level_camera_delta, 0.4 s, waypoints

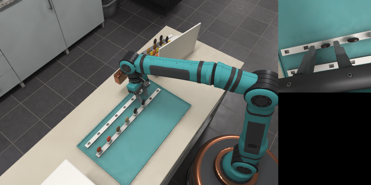R 24 993 680, 27 94 -21, -62 0 -78, 38. Base. Camera 1096, 0 81 58, 100 0 0

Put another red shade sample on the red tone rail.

R501564500 B500500500
